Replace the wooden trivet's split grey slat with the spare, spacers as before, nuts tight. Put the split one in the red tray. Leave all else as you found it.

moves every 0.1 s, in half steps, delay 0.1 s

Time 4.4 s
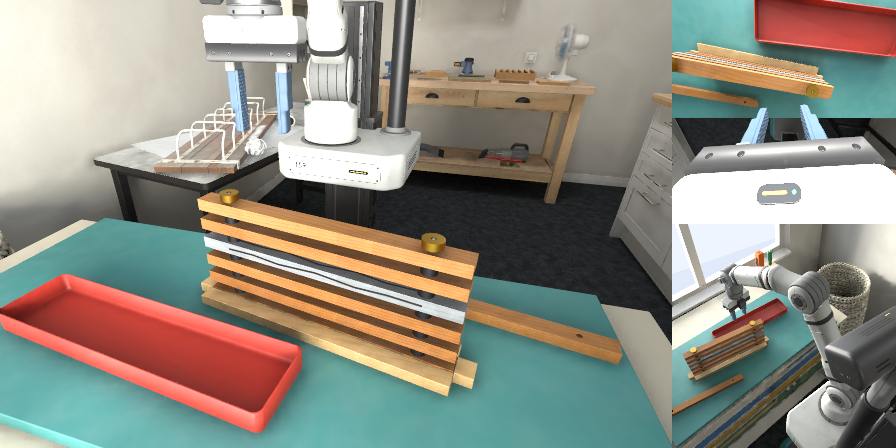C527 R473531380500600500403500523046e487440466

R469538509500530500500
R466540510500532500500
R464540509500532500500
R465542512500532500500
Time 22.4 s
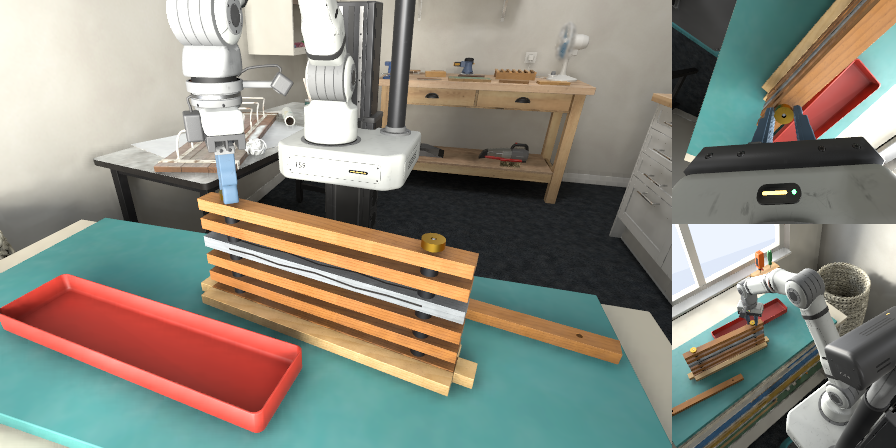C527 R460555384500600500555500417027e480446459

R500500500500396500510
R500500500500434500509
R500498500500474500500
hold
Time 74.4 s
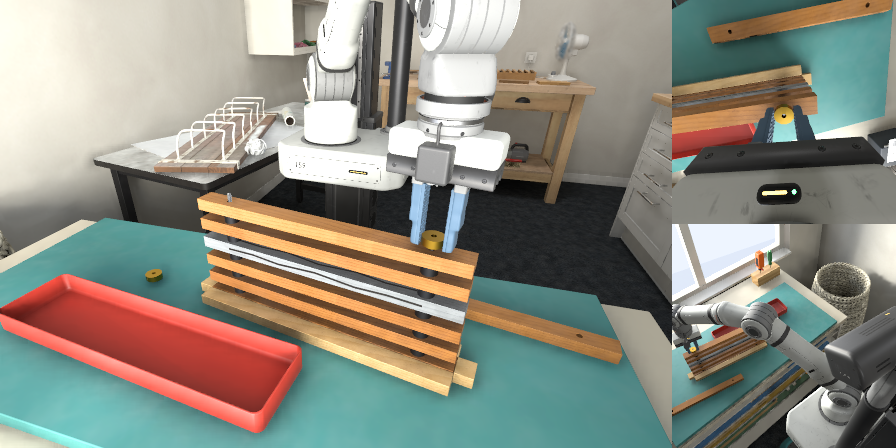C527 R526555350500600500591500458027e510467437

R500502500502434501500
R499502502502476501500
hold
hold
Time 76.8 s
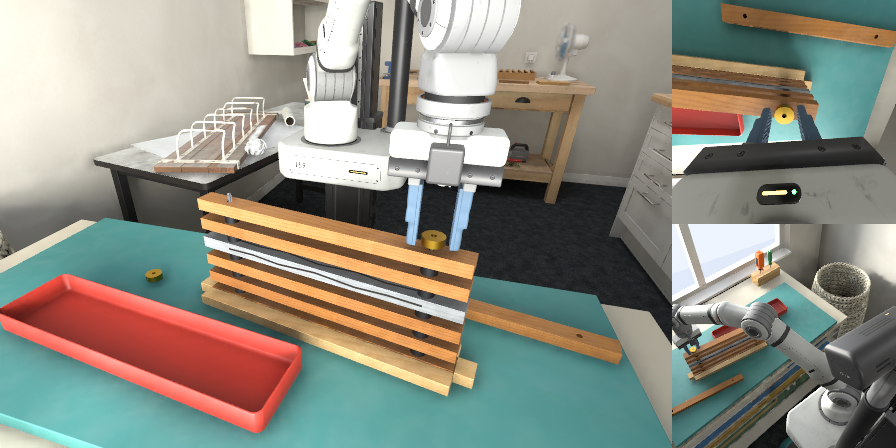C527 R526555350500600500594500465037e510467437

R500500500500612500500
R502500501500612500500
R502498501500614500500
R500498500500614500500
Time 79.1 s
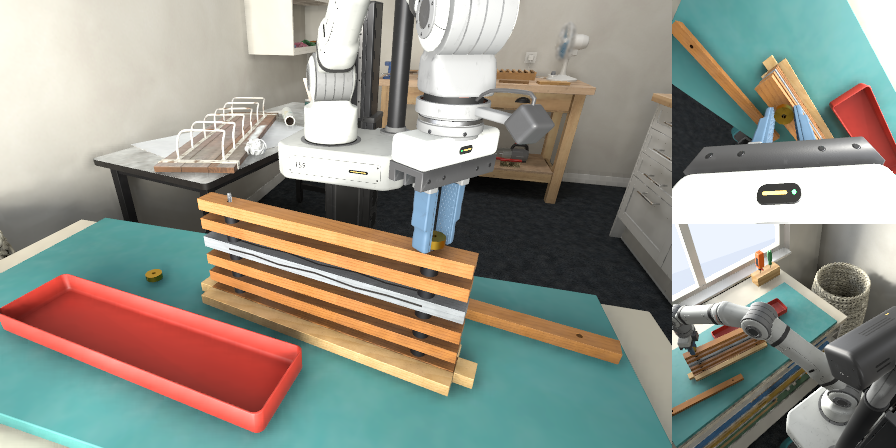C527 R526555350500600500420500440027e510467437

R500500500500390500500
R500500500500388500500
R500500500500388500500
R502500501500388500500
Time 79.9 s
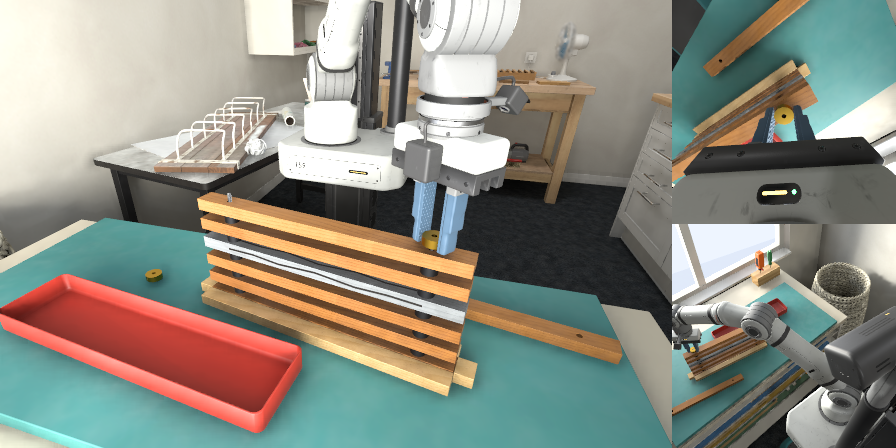C527 R526555350500600500574500433027e510467437

R500500500500388500500
R500500500500396500500
R499500502500434500500
R499500502500474500500
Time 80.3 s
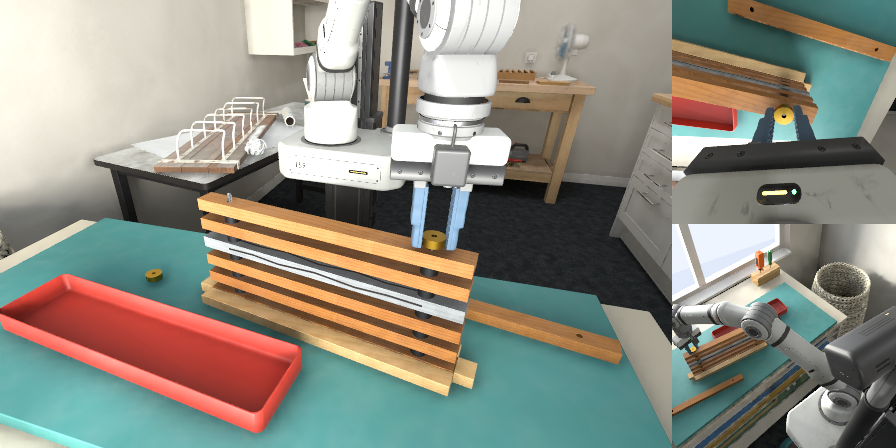C527 R527555350500600500600500492027e510467437

hold
R500500500
hold
R500498500
R500494500
hold
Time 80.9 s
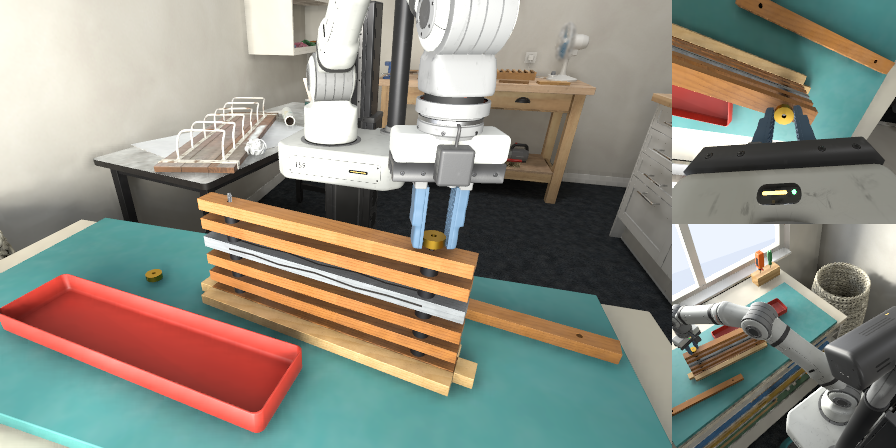C527 R526555350500600500600500498027e510467437

hold
hold
R500488500
R502474501500504500500
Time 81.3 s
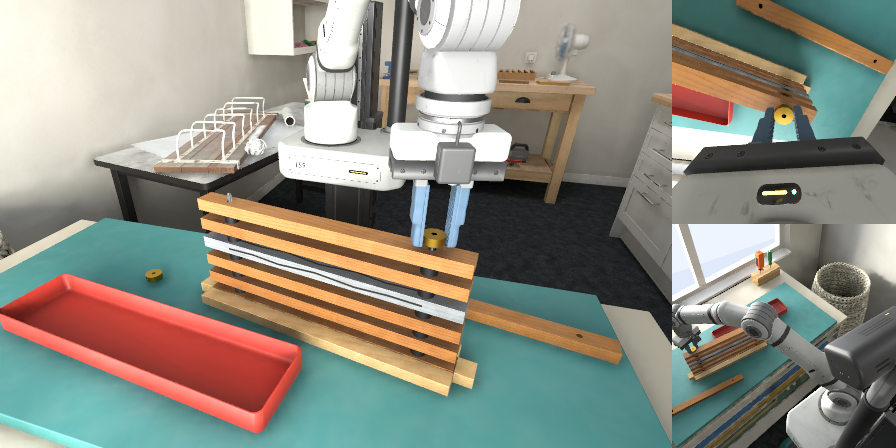C527 R526554350500600500600500498027e510466437

R508462507500516500500
R518462513500528500500
R535492528500534500500
R552530541500538500500
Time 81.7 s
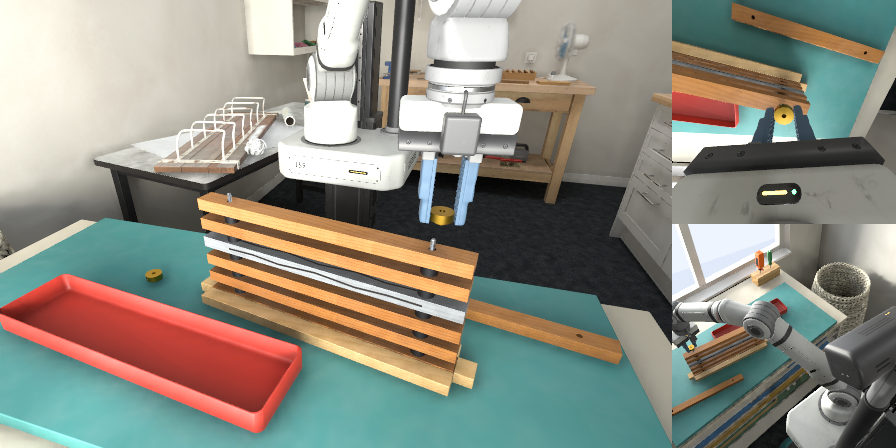C527 R529547352500600500599500483027e510464439

R563552547500538500500
R563558547500538500500
R563558547500538500500
R564558548500538500500
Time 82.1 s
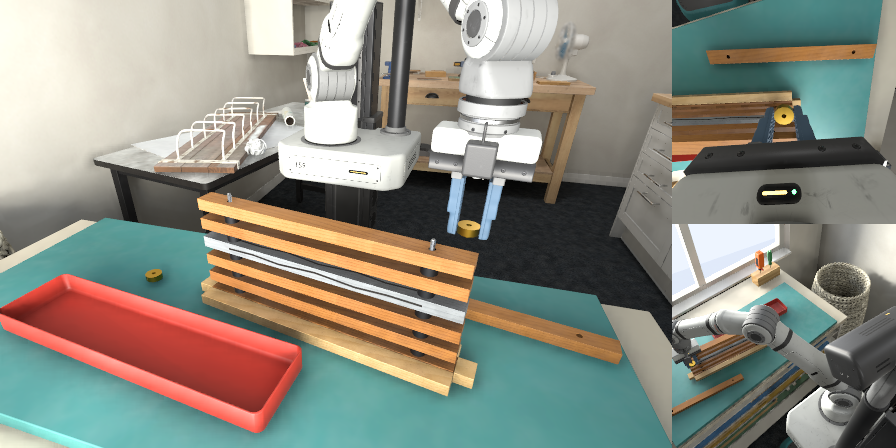C527 R542558362500600500590500456027e516461443

R564558548500538500500
R563560547500538500500
R563560547500538500500
R563558550500538500500
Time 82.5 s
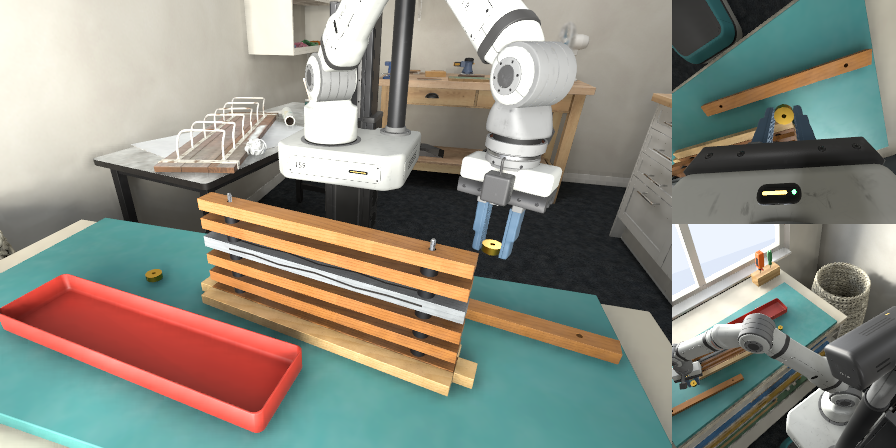C527 R557573374499600500571501430027e526463445

R563556550501538498500
R563558547501538498500
R557564541500538500500
R547568535498536499500
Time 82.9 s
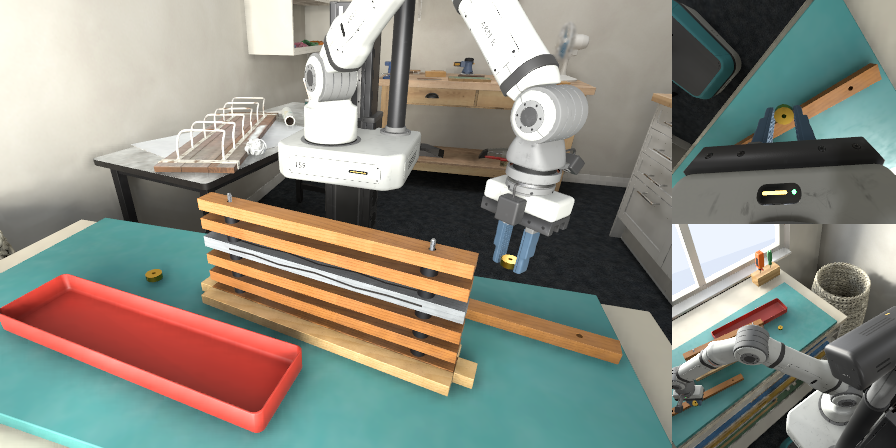C527 R569584383500600501552501414027e533466446

R528572524498530499500
R510570511500522500500
R502548501500512500500
R500520500500504500519
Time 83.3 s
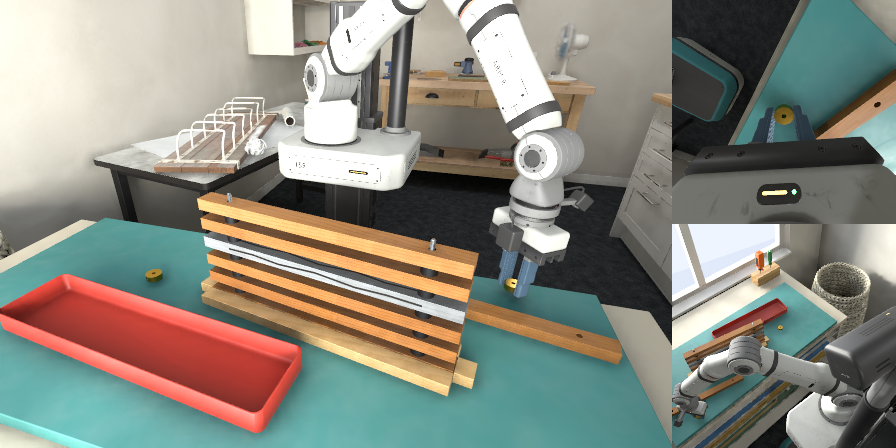C527 R574599387499600500533501406027e539473443

hold
hold
hold
R500500500
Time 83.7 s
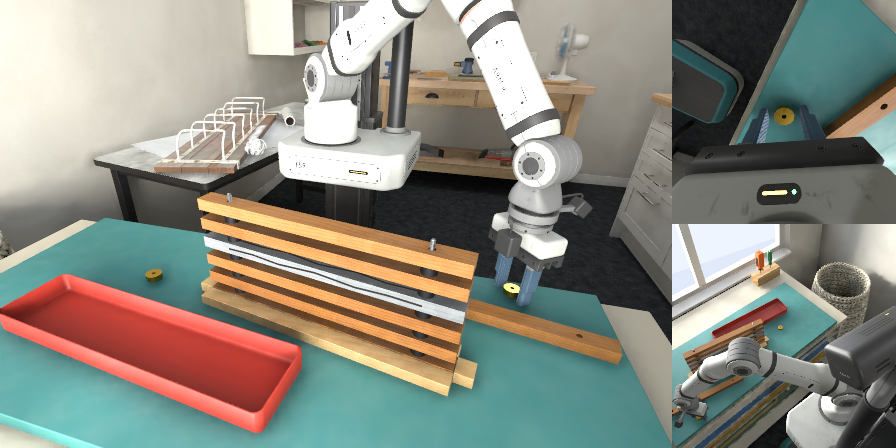C527 R574600387499600500533500405046e540475442

hold
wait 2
R500484500
R500464500
R494436499500508500500
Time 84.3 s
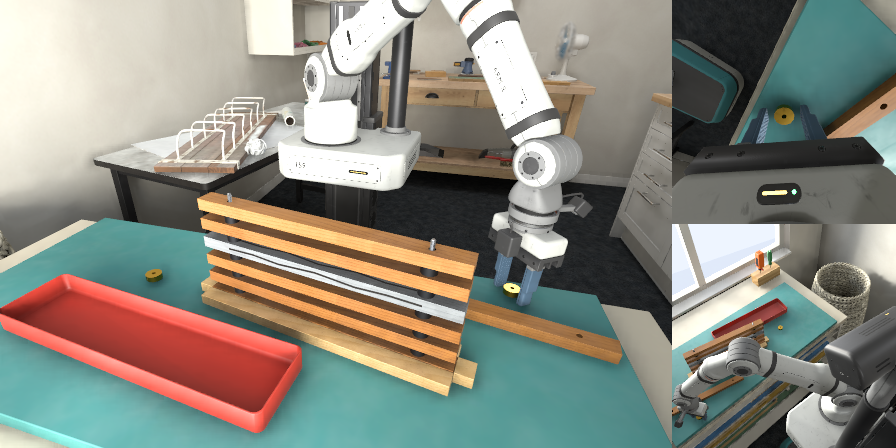C527 R574598387500600500533500406046e539473444

R485414498500518500500
R469406493500524500500
R451410489500524500500
R432422485500524500500
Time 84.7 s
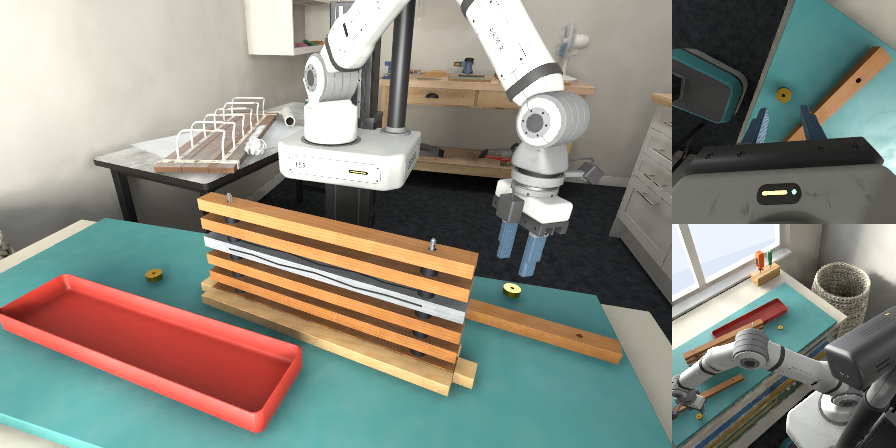C527 R570583386500600500522500403046e535464448

R420436482500524500500
R410448478500524500500
R406458478502522501500
R403460479502520501500
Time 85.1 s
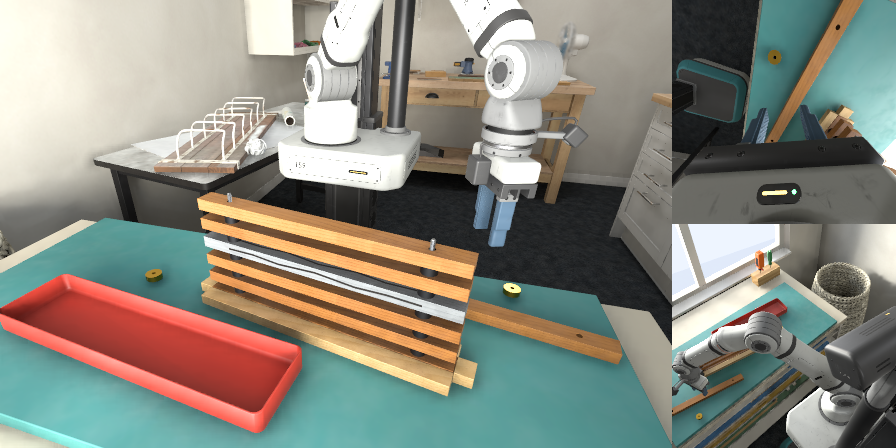C527 R551567381500600500502500400046e521454452

R403460479500520500500
R403460479500522500500
R403462479500522500500
R402462476499520502500
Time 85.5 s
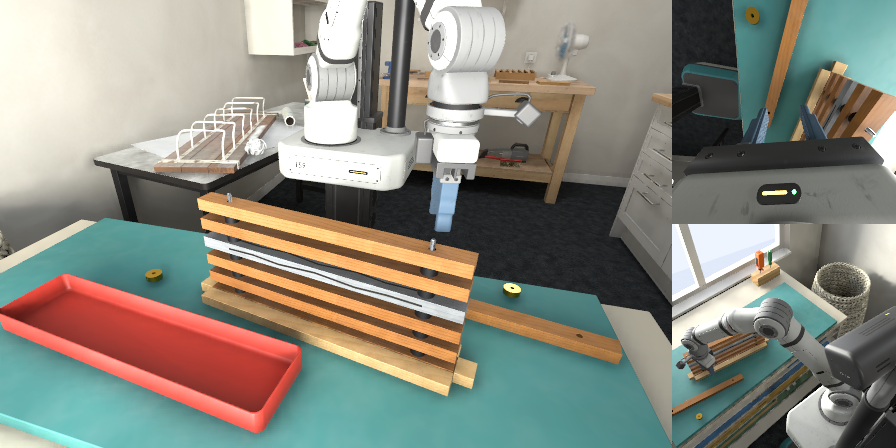C527 R533560377500600500489500401046e512451453

R402460476501520503500
R404460477502522501500
R403462479500522500500
R406466478499522502500
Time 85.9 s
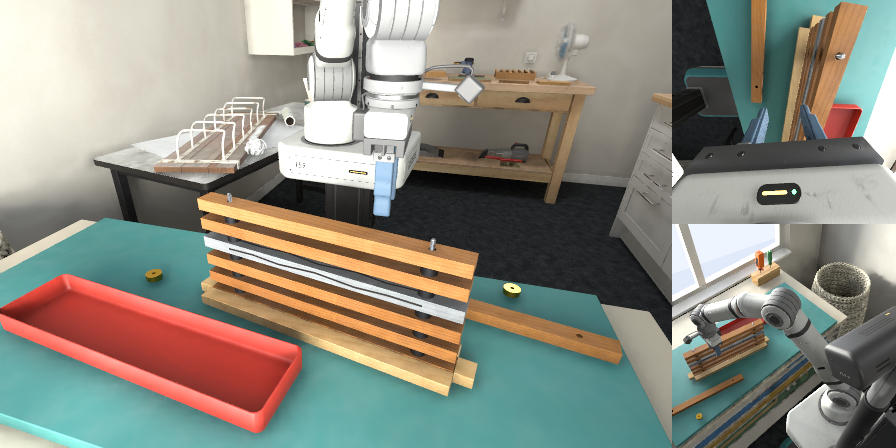C527 R512552372500600501473501404046e502449453

R414476480499520502500
R438506486500518500500
R465532493500516500500
R488528497500510500500
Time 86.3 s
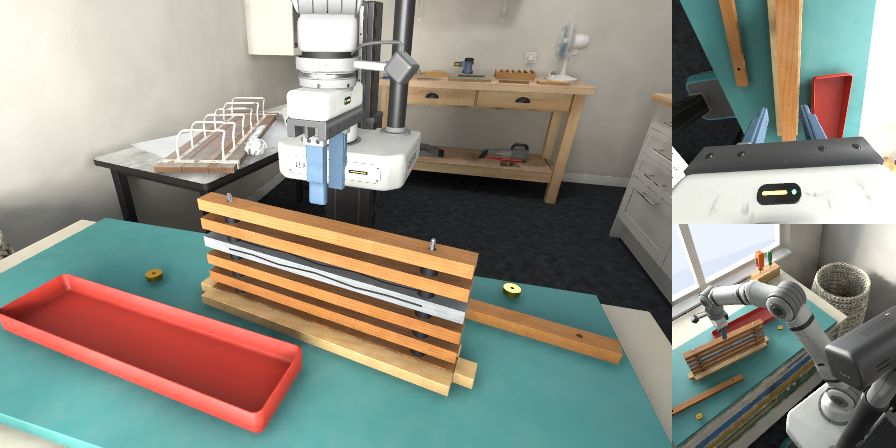C527 R494549367501600500458500409046e494450451

R498510499
hold
hold
R500524500
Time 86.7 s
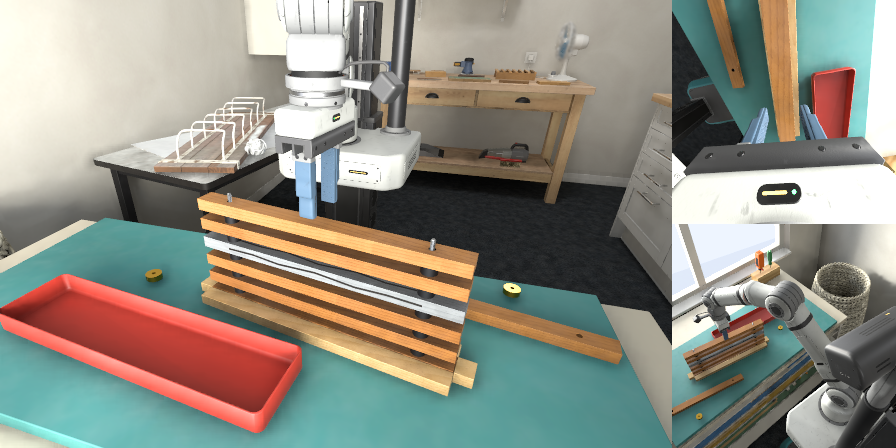C527 R493551367501600500455500411046e494451450

R500546500
R500562500
R500564500
R501554503
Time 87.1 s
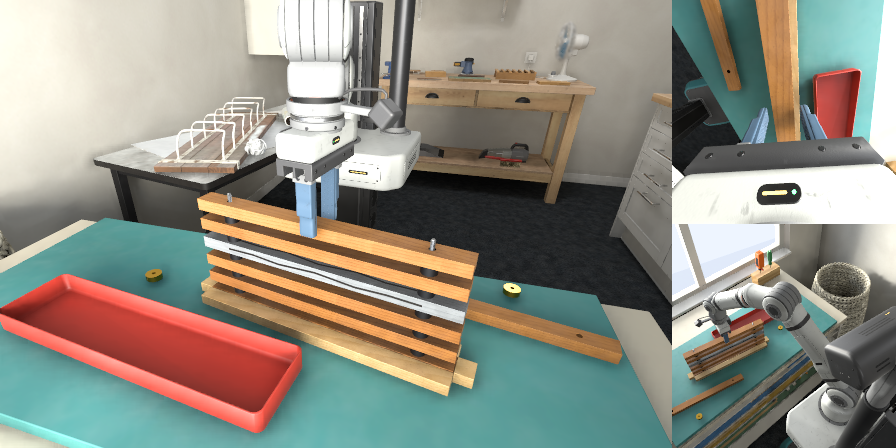C527 R493560367500600500455500411046e494454447

R499538502499500502500
R500518500
hold
hold
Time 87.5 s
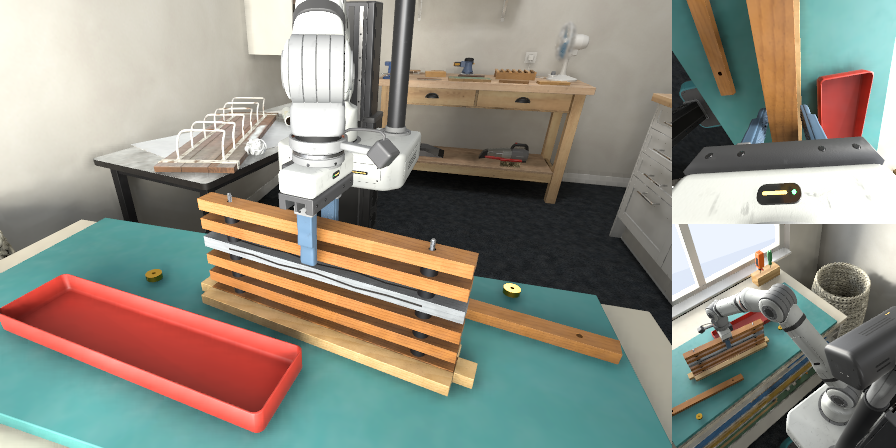C527 R493568367500600500455500411046e494457444

R500500500500500500460
R500500500500500500460
R500500500500500500460
R499498502500500500460
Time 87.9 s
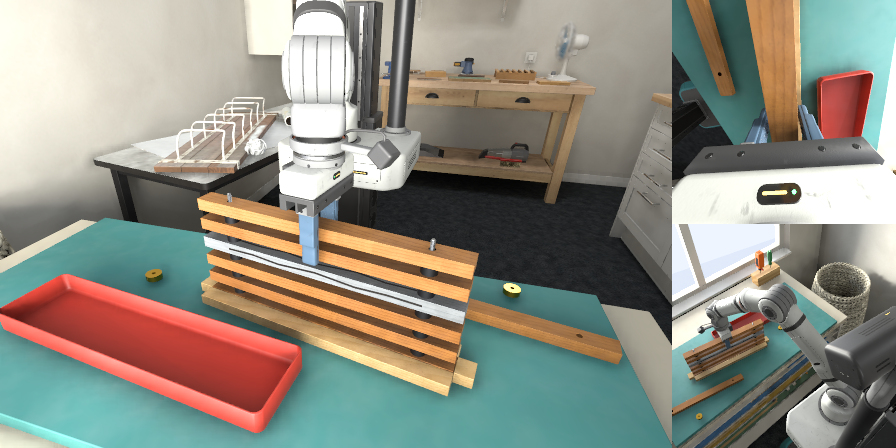C527 R493568367500600500455500411031e494457444

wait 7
R500496500
hold
hold
hold
R502476501
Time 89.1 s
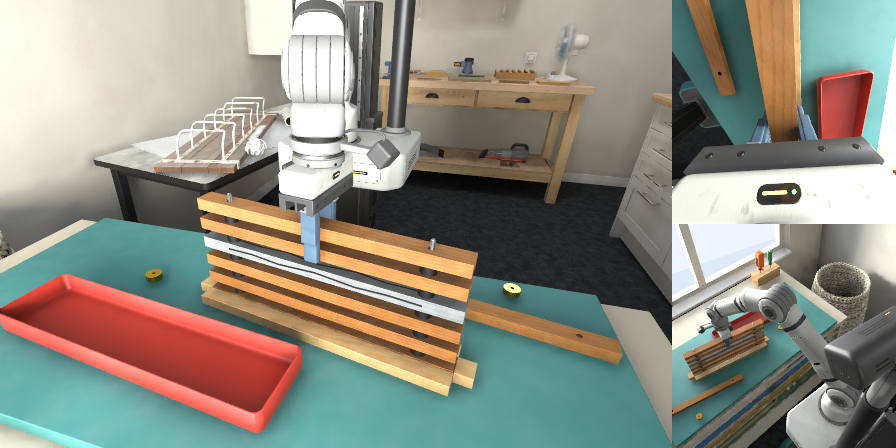C527 R493568367500600500455500411030e494457444

R500456500
R500442500
R500438500
R500438500
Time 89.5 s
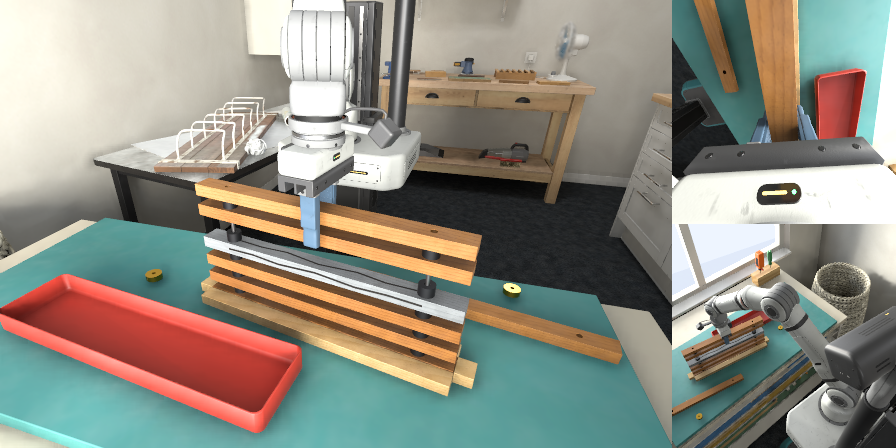C527 R493561367500600500455500411030e494454447

R500436504
R493430512
R482428522500498500500
R464462544500496500500
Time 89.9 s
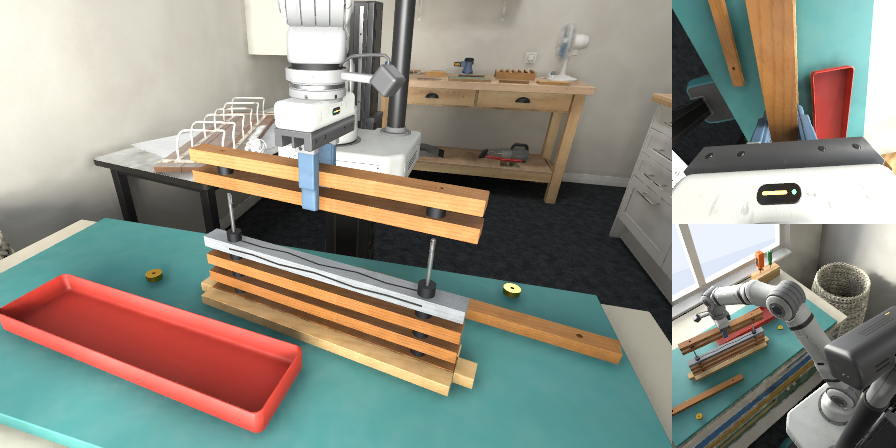C527 R492548368500600500455500411030e494449452

R448506562
R440538571500498500500
R439548573502498501500
R439554573502498501500
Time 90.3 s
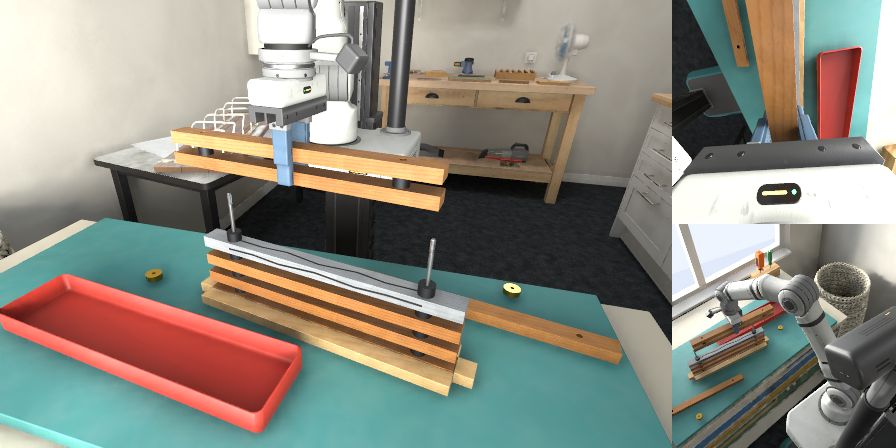C527 R482547379500600499457499410030e490443461

R439554573500496500500
R439554573
R441554574502498501500
R442556573502498501500
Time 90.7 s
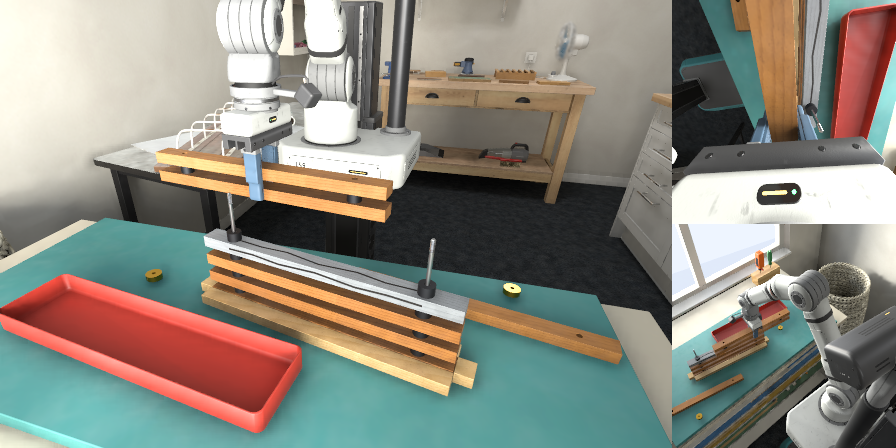C527 R467561397500600500460500409030e482441466

R442558568
R447568564500498500500
R455578555
R465590542502498501500
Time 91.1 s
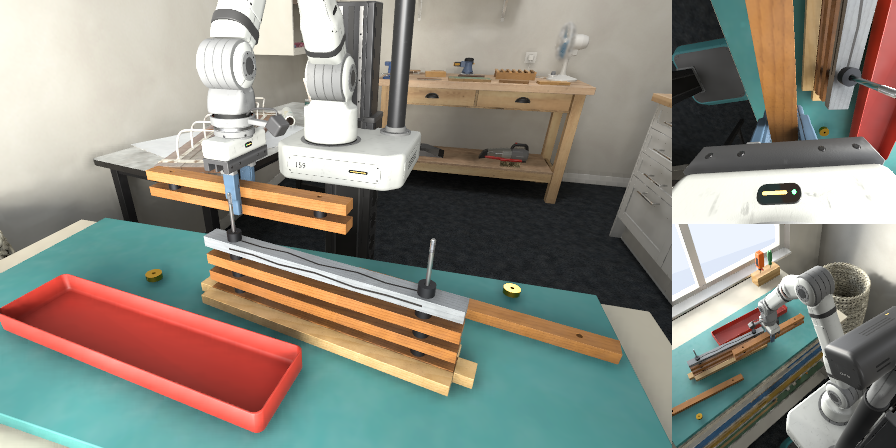C527 R457573409500600500461500408030e477442465

R475596529502496501500
R487594518
R495580509
R501548503
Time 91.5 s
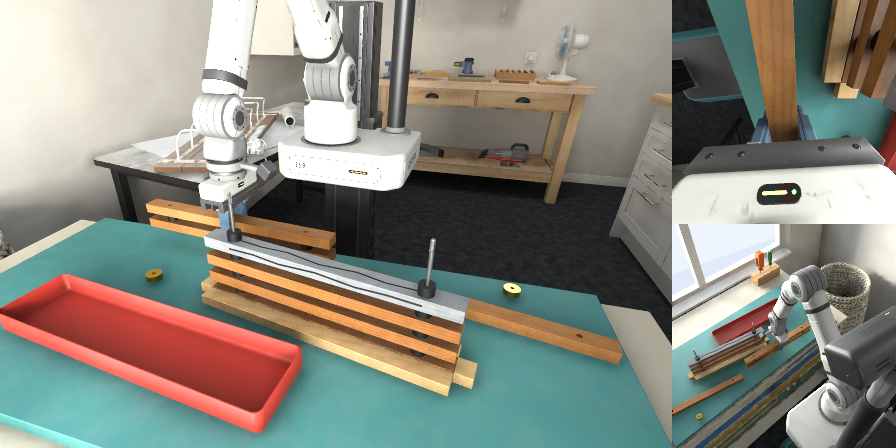C527 R451595416500600501463501407030e467455453

R500520500497500501516
hold
R500498500500500500500
hold
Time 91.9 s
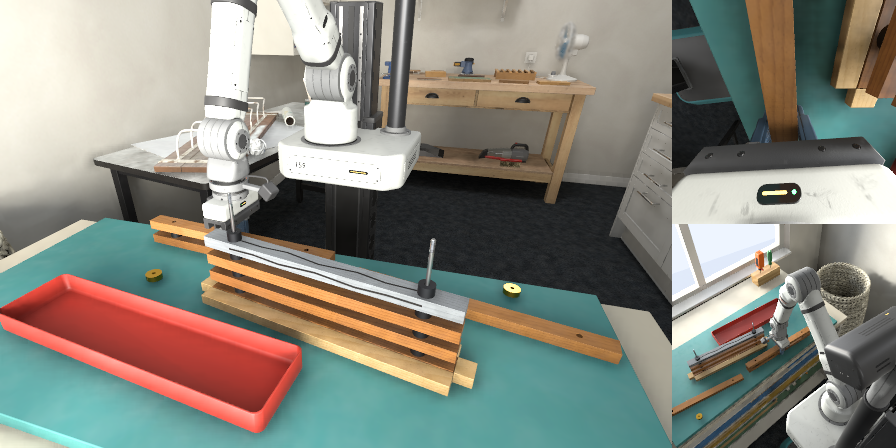C527 R450600416500600500463500407034e466456451

hold
hold
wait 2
R500476500
R502452501
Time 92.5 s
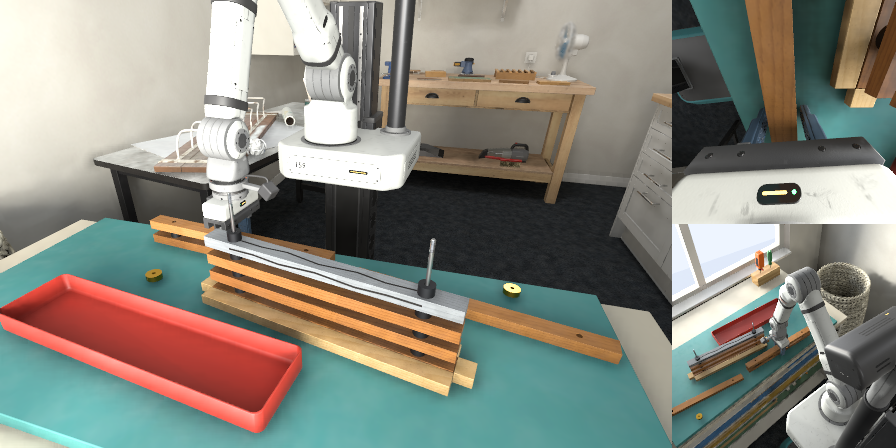C527 R451600416500600500463500407046e466456451

R501438503
R502436501
R502424497
R508412491500502500500
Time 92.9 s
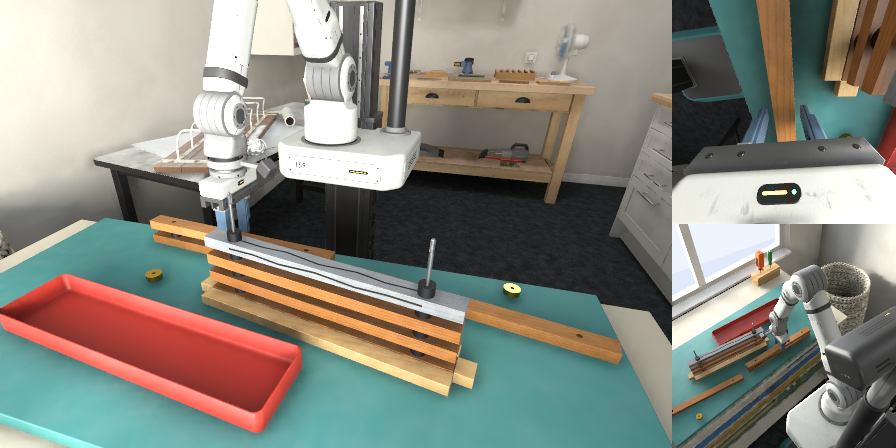C527 R451588416500600500463500407046e469449459

R517406480500504500500
R530412466
R541430448500504500500
R554448434500504500500
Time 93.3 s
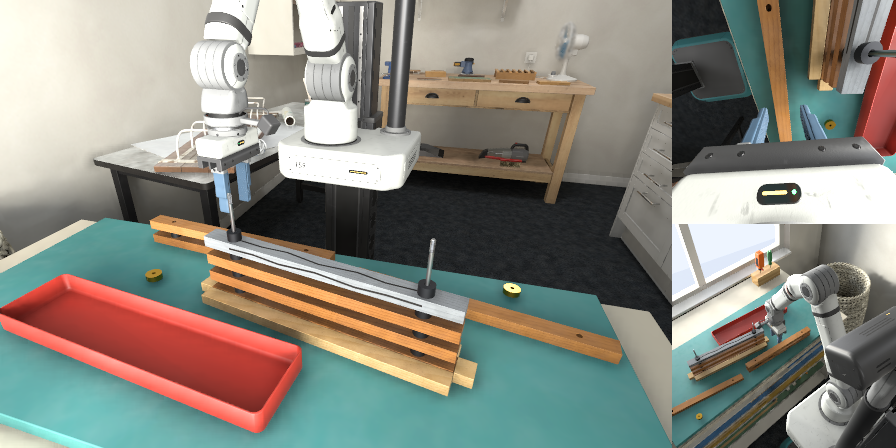C527 R454569412500600500462500408046e477440469

R561470427500504500500
R565488423501504498500
R566500421
R565504420500502500500
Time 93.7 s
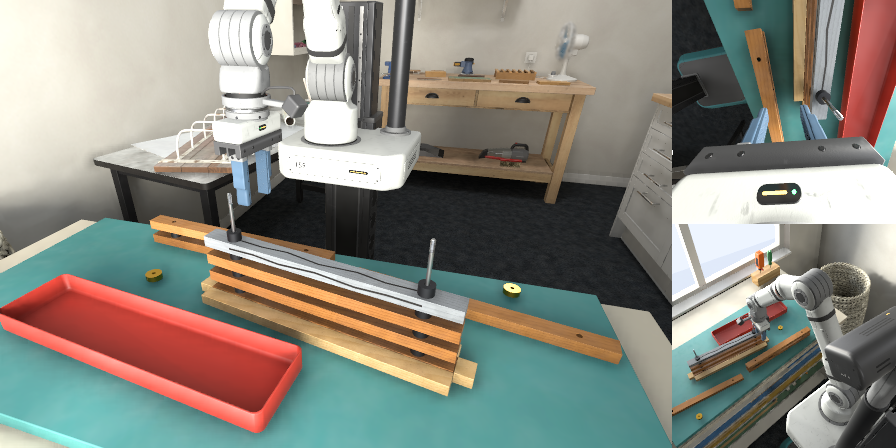C527 R467562397500600500459500409046e483441465

R565506420
R566508421498504499500
R566508421498504499500
R563508423
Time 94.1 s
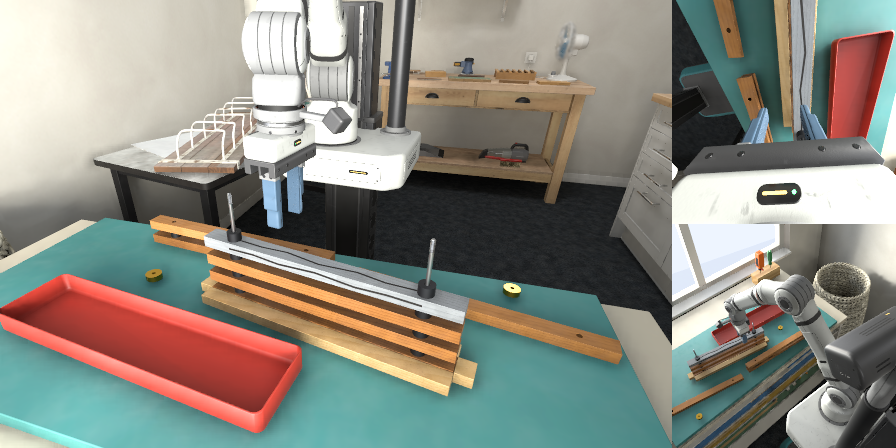C527 R482563380500600501457500410046e489448454

R549516443500502500500
R532524463
R513518482498502499500
R503506495
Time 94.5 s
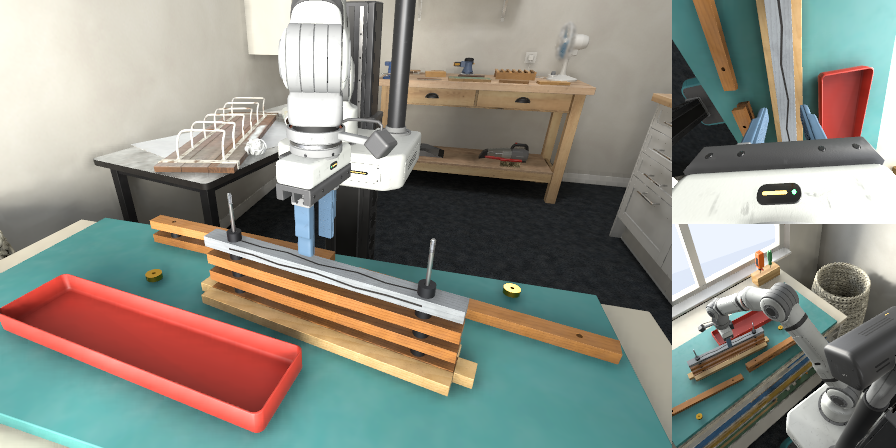C527 R493567367499600501455501411046e494457444

hold
hold
R500520500
R500540500
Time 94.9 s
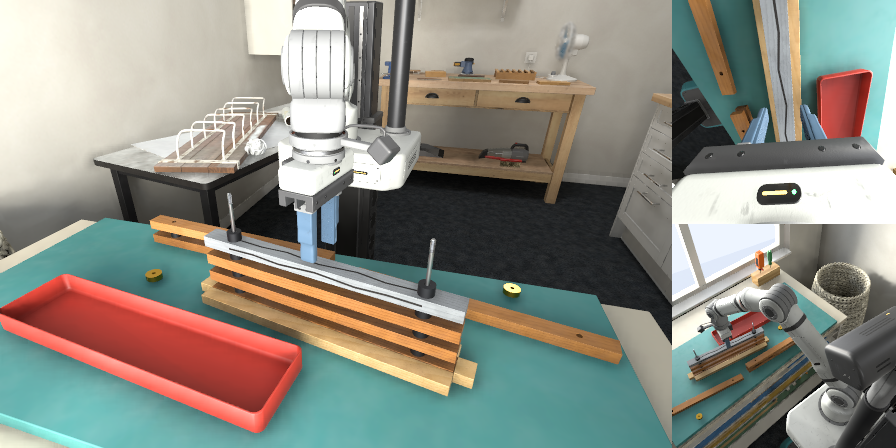C527 R493567367500600500455500411046e494457444

R500546500
R500534500
R501518503
hold
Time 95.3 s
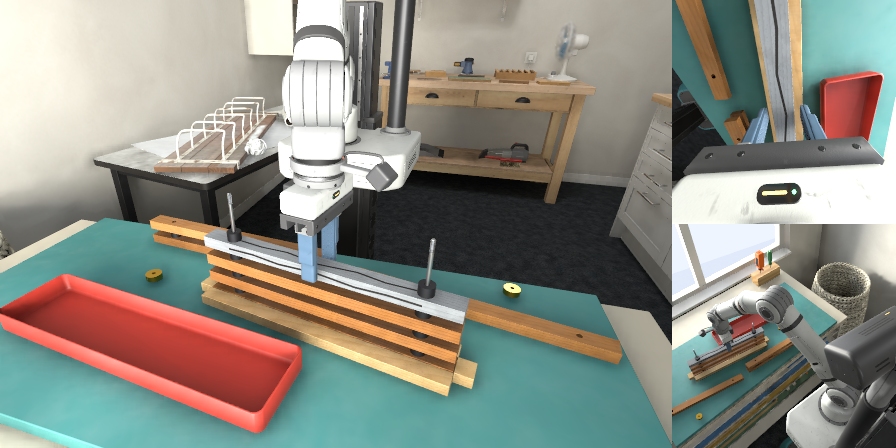C527 R493576367500600500455500411046e494460441

hold
R500498500500500500460
R500500500500500500460
R500500500500500500460
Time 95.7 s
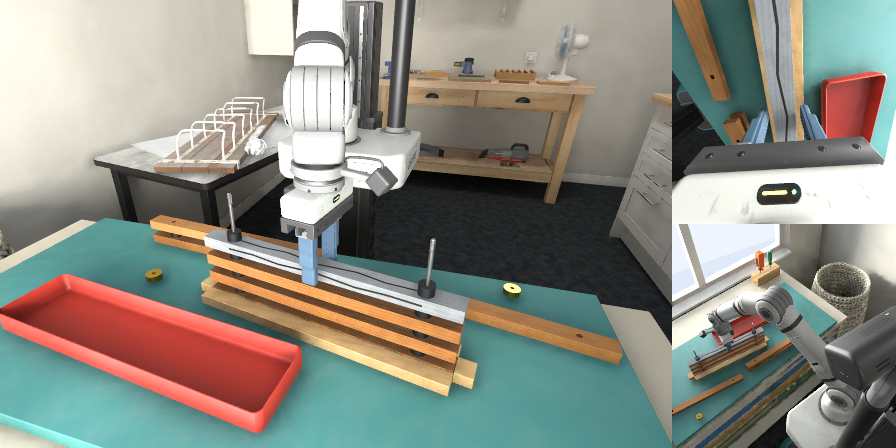C527 R493576367500600500455500411039e494460441

R500500500500500500466
hold
hold
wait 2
R500468500
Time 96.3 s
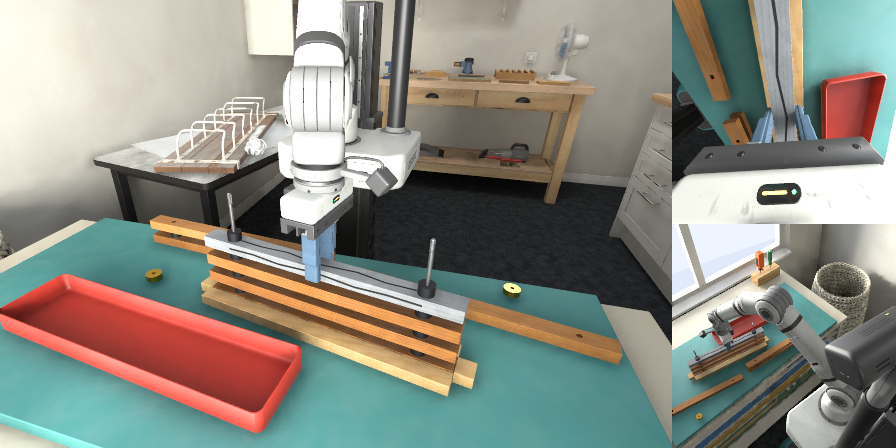C527 R493576367500600500455500411029e494460441

R500436500
R500416500
R501414503
R500414500
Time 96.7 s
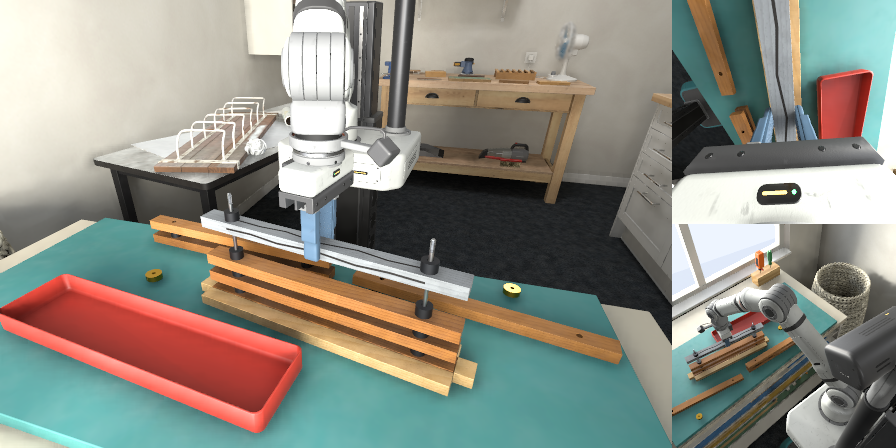C527 R493565367500600500455500411029e494456445

R498418499
R485432498500498500500
R466450494
R439490489500498500500
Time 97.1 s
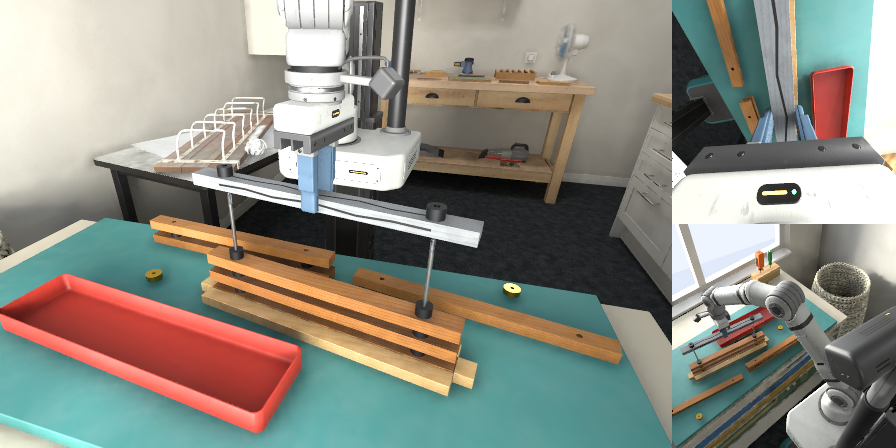C527 R492549367500600500455500410029e494450451

R418524485500496500500
R406544485
R404544484500498500500
R406546485500498500500
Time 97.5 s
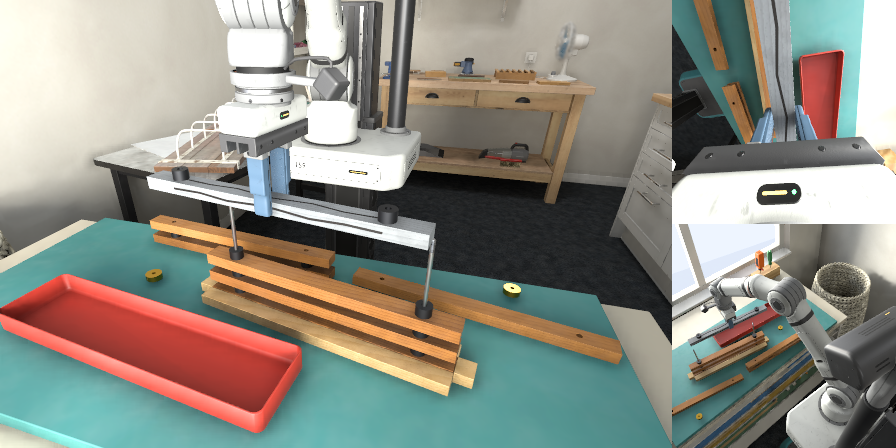C527 R476551364500600500458500409029e486454448

R406546485499498502500
R404546484499498502500
R404546484499496502500
R407548484
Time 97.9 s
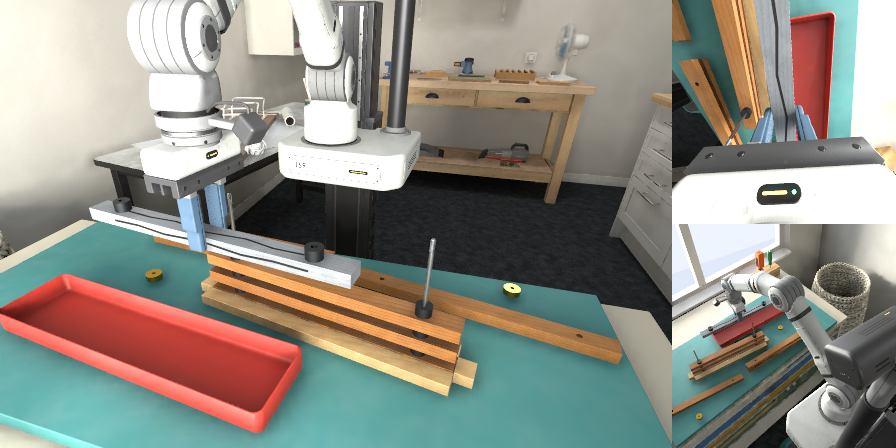C527 R456561360500600500459500409029e476462441

R411552486500498500500
R423564488500498500500
R438576491500496500500
R462578493
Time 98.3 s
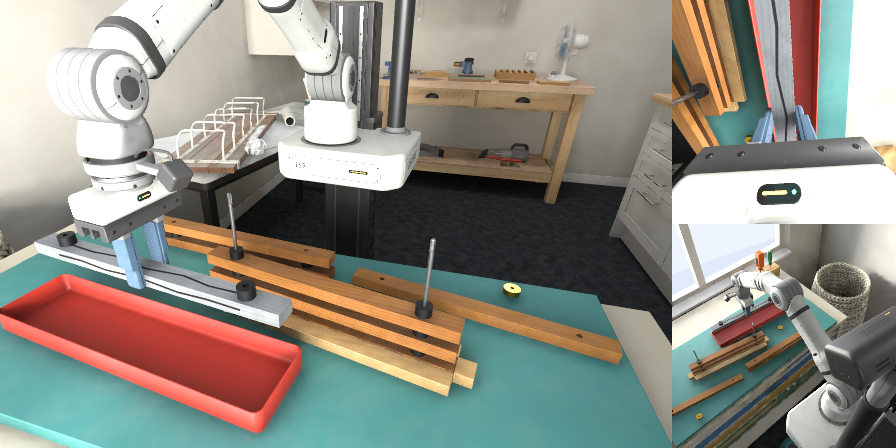C527 R437574357500600501461501408029e465475435

R481568496499498502500
R494538499
hold
hold
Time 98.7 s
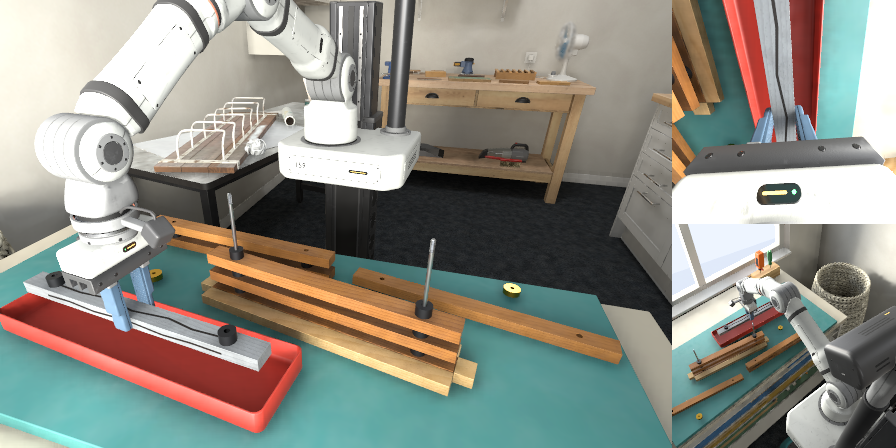C527 R431588355500600501463500407029e461485431

hold
R502520504
R502540504
R502552504
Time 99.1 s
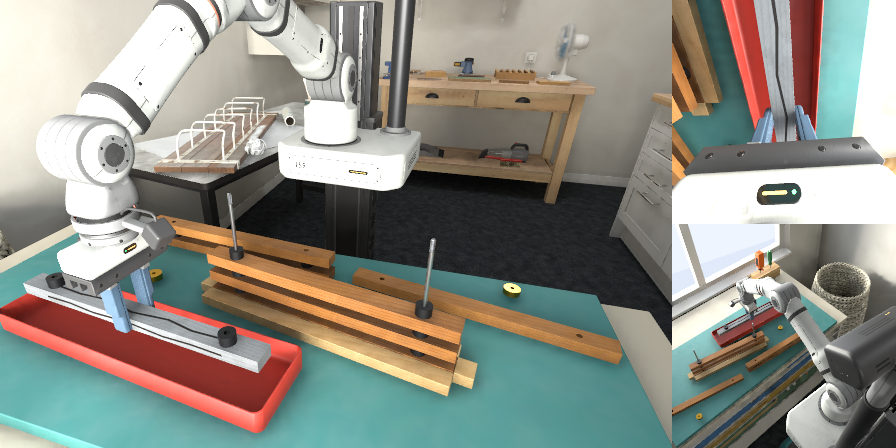C527 R431589356500600500463500407029e461485431

R502548501
R500530500
R500514500498500499515
hold
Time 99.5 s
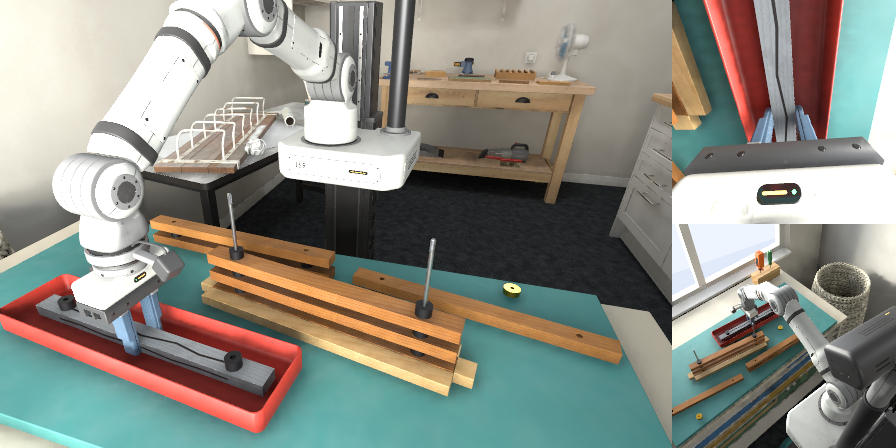C527 R431599356500600500463500407029e460490429

hold
hold
hold
hold
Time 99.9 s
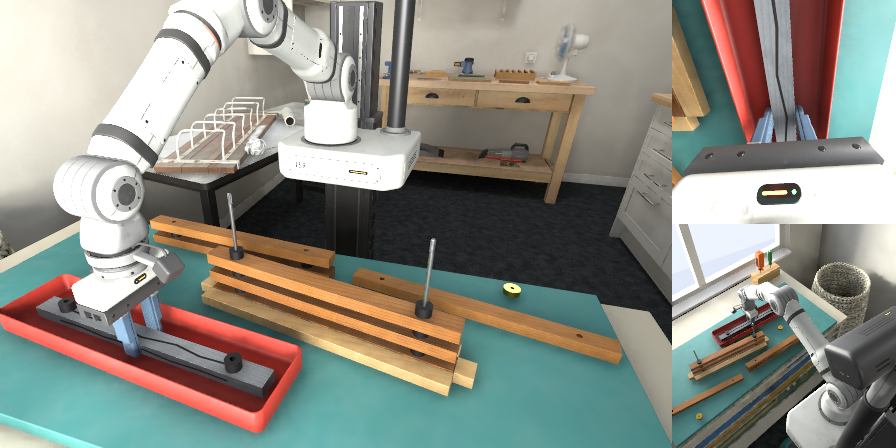C527 R431599356500600500463500407029e460490429

hold
hold
hold
hold
R500486500
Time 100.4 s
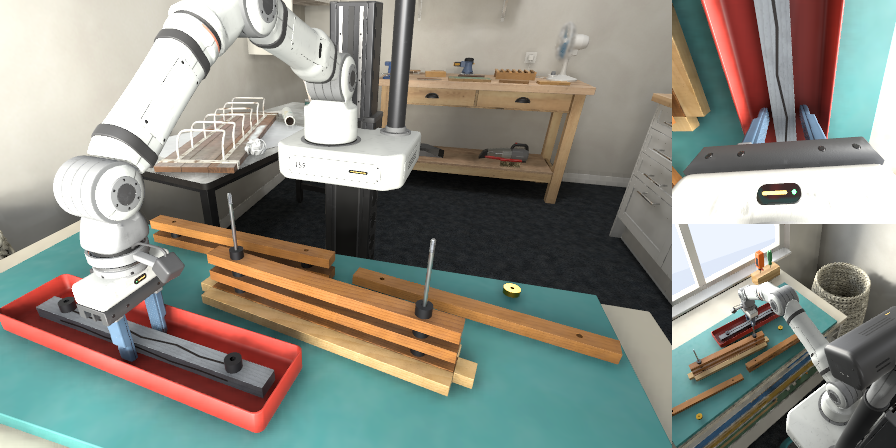C527 R431599356500600500463500407044e460490429

R500470500
R500458500
R502454501
R508432502
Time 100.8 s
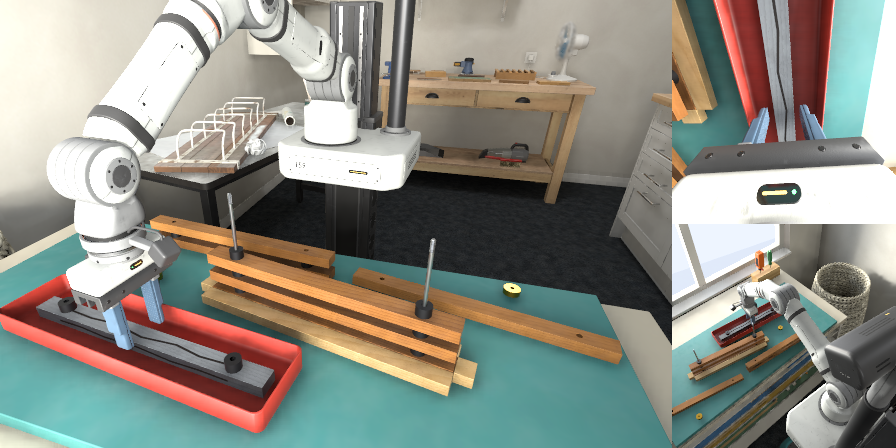C527 R431592356500600500463500407044e461486431

R522410506502502501500
R548406510
R574424517500504500500
R594452522
